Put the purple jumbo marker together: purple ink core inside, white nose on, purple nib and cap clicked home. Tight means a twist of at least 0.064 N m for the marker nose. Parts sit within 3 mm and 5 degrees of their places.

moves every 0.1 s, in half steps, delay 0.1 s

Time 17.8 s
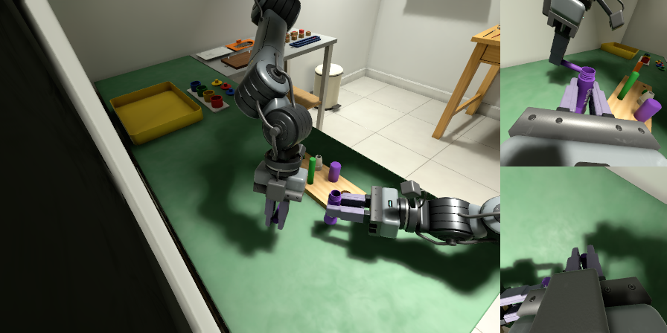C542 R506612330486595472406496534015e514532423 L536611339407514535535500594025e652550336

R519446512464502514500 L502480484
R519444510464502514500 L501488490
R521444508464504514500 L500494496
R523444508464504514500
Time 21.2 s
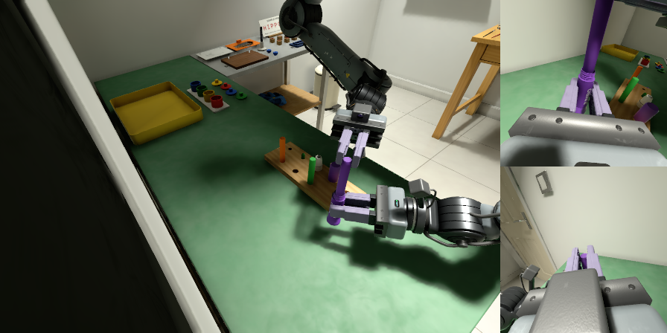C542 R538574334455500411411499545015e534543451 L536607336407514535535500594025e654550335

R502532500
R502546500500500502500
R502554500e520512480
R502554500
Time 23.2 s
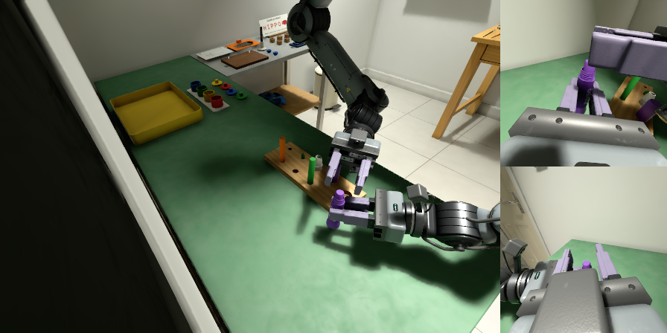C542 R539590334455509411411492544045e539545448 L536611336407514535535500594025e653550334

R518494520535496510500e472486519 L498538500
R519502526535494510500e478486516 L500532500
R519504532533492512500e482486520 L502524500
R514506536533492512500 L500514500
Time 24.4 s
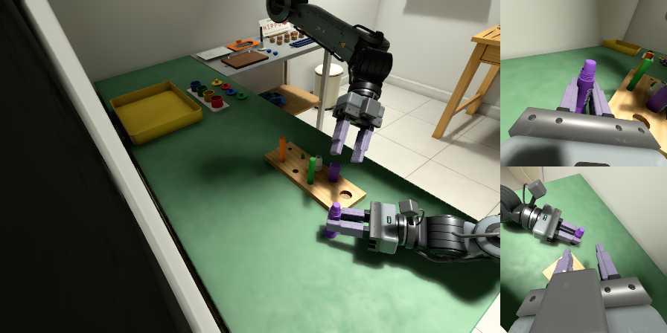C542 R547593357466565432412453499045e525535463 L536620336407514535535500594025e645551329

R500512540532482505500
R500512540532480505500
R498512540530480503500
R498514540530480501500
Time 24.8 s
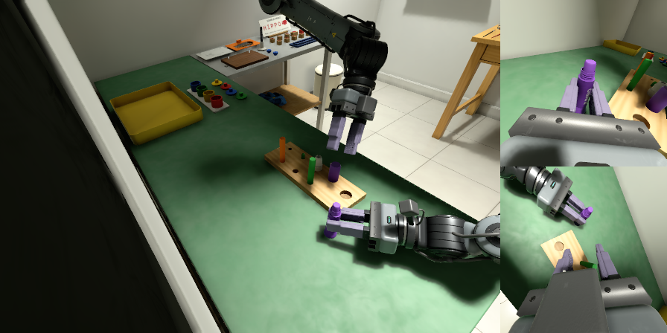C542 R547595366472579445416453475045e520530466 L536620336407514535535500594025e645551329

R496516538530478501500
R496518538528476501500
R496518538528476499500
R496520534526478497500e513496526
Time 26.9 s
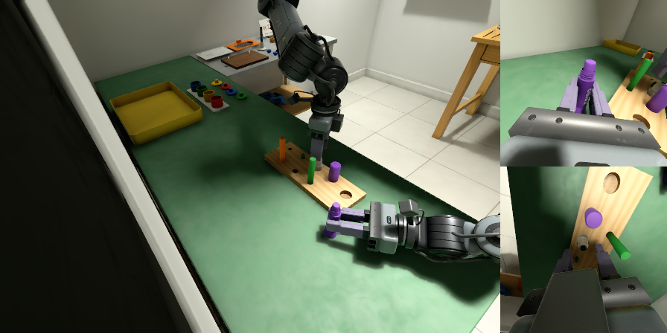C542 R541615387500600500453500412045e519532458 L536620336407514535535500594025e645551329

R500542498
R500540500
R500534500
R500520500
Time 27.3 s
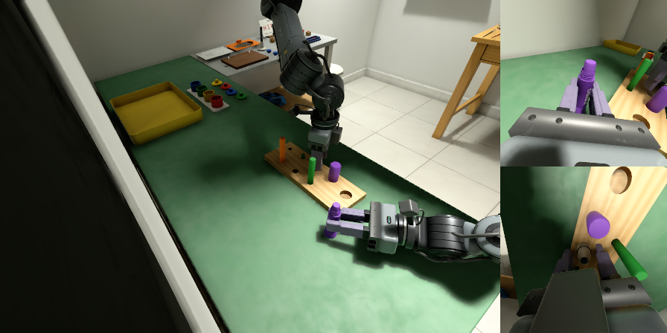C542 R541624387500600500453500412045e521533458 L536620336407514535535500594025e645551329

hold
hold
R500498500500500500478
hold
hold
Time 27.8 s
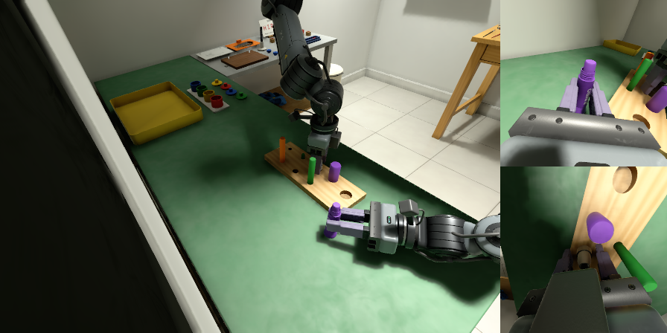C542 R541627387500600500453500412045e521534458 L536620336407514535535500594025e645551329

hold
hold
hold
hold
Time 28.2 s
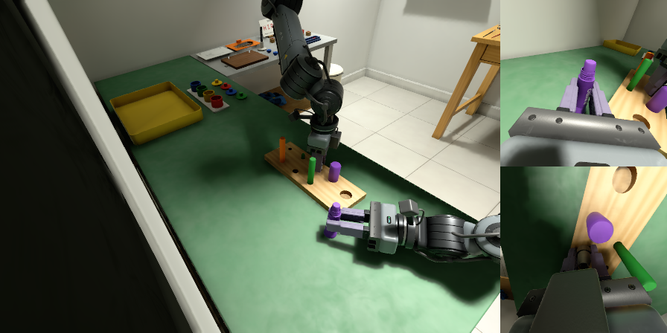C542 R541627387500600500453500412027e521534458 L536620336407514535535500594025e645551329

R500490500500500500495
R500476500500498500500
R500456498500494500500
R501438494500486500500
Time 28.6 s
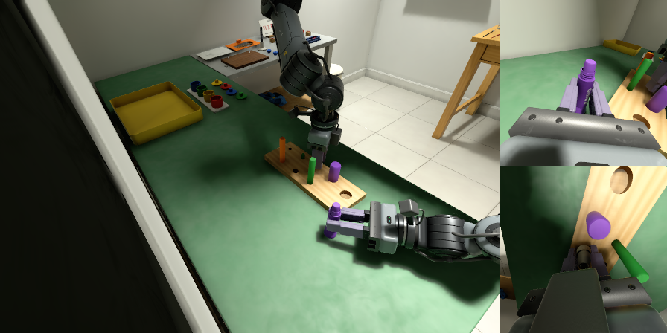C542 R541623387500600500454500411027e521533458 L536620336407514535535500594025e645551329

R499430486500476500500e465486468
R498430478500468500500e445474446
R497432470502464500500e430458424
R500438462502462498500e419438407
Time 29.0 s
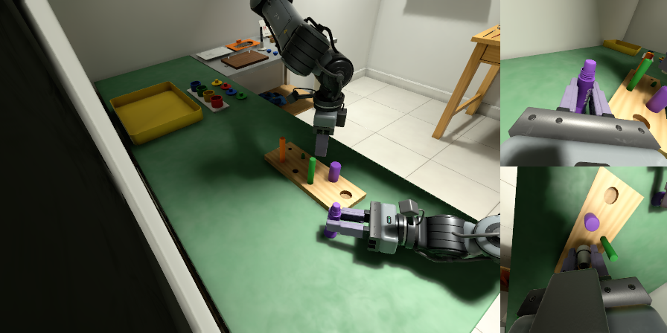C542 R541608383500600499472499404027e514530453 L536620336407514535535500594025e646551330

R497446453502460498500e428432400
R497452447502460500500e446436402
R498460439502460500500e462442403
R499470434500462500500e474444407
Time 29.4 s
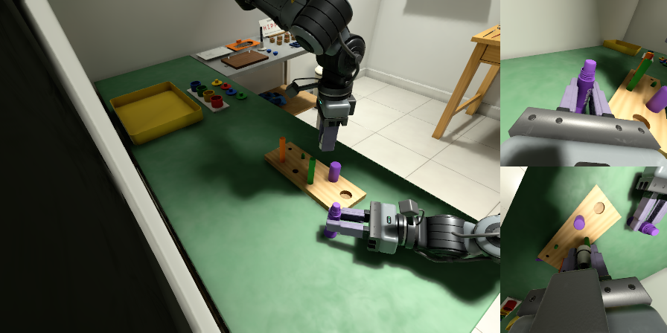C542 R541596373500600500501500400027e499517432 L536620336407514535535500594025e645551329

R498480427500462500500e483446410
R498488425500462500500e493446413
R498496425500462500500e501448416
R498504425500462500500e507450418
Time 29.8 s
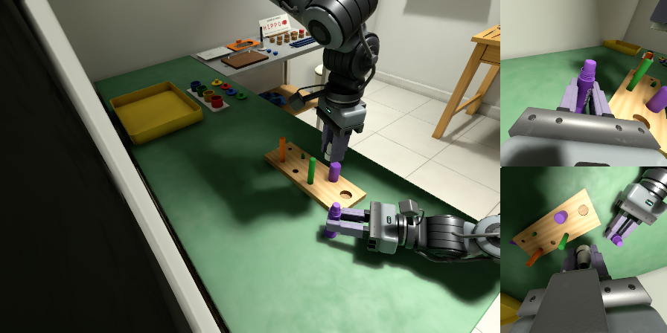C542 R540592357500600500530500405027e495505412 L536620336407514535535500594025e645551329

R498514427500462500500e518468427
R499522432500462500500
R500532442498464498500
R499540452498466500500
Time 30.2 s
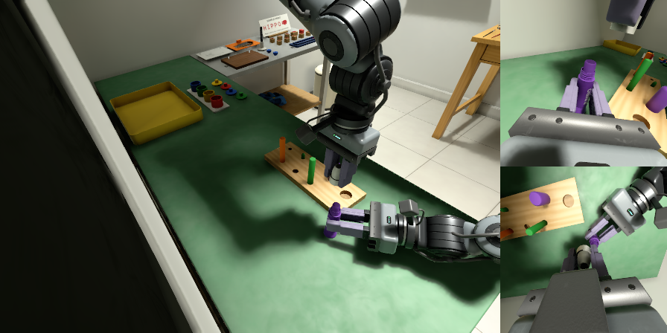C542 R539596341500600500557500418027e498498396 L536620336407514535535500594025e645551329

R497542468500476500500
R500540482500486500500
R501528494
R500516500
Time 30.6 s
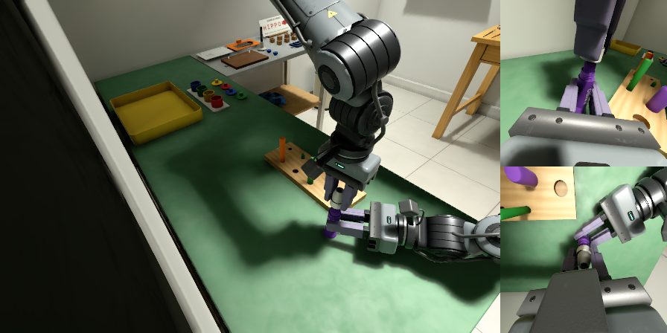C542 R539605335500600501569500428027e503501390 L536620336407514535535500594025e645551329

R500506500
R500502500
hold
hold
R502504502498500500500
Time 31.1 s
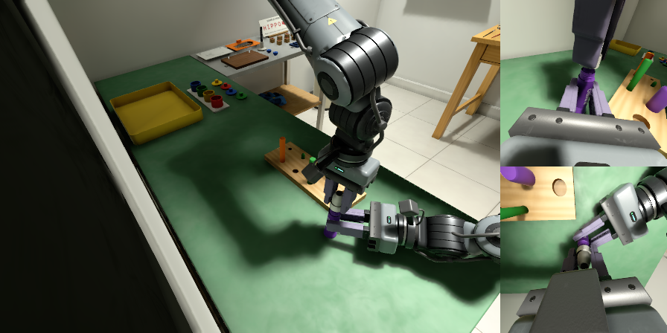C542 R539606335500600500569500428027e504502389 L536620336407514535535500594025e645551329

R502508504
R500510504
R500512500
R500512500
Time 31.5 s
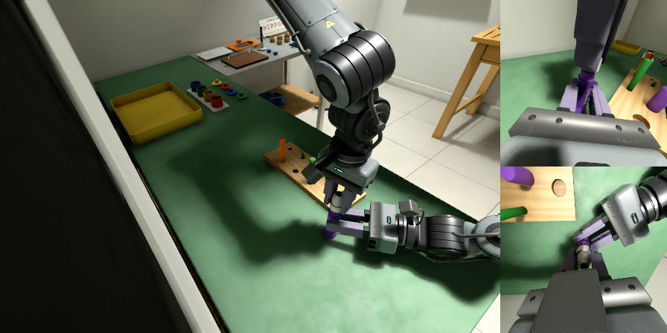C542 R539608335500600499569499428027e504503390 L536620336407514535535500594025e645551329

R502510500
R500506500
hold
hold
R502504500500542498500
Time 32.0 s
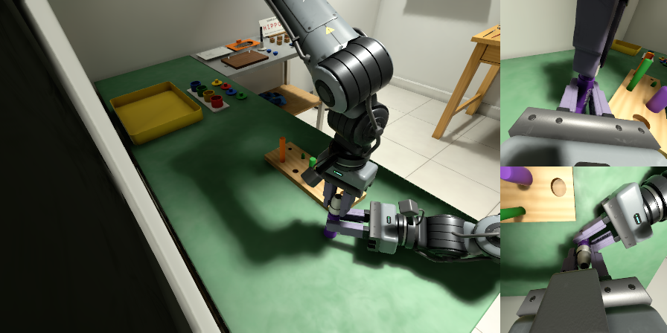C542 R539609335500600499569500428027e505503390 L536620336407514535535500594025e645551329

R502504500500584498500
R502504500500598500500
R502504500500598500500
R500504500500600500500
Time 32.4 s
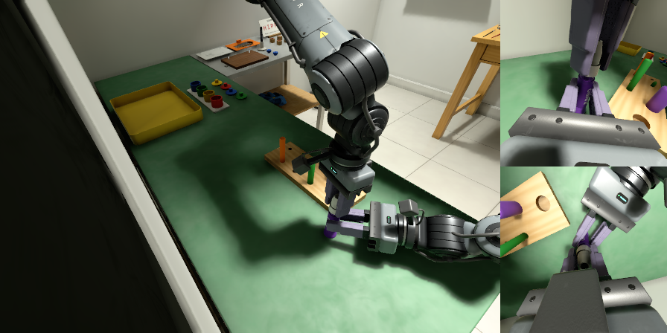C542 R539609335500600499527499404027e506508393 L536620336407514535535500594025e645551329

R500504500500600500500e511526513
R500504500500600500500
R502504500500602498500
R502504500500602498500
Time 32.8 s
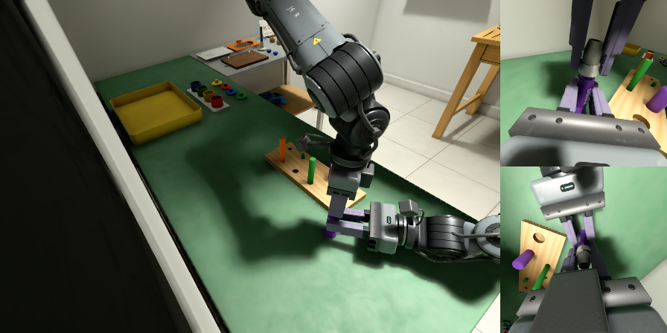C542 R539609335500600500454499411027e508514397 L536620336407514535535500594025e645551329

R502504500500600500500
R502504500500600500500e508510503
R500504500500600498500e500500500
R500502500500600498500e500500500
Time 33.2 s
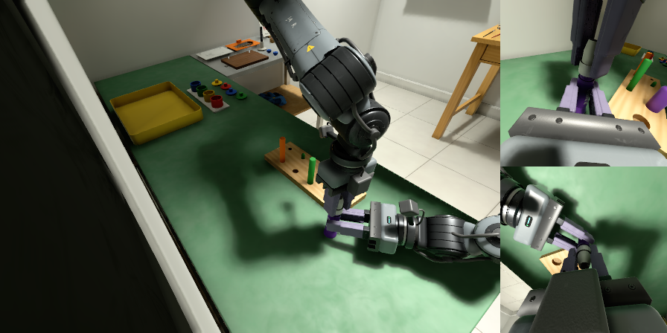C542 R539610335499600500405499467027e511519399 L536620336407513535535500594025e645551329

R502502500500600500500e500500500
R502502500500600500500e502502500
R502502500500600498500
R502502500500598498500
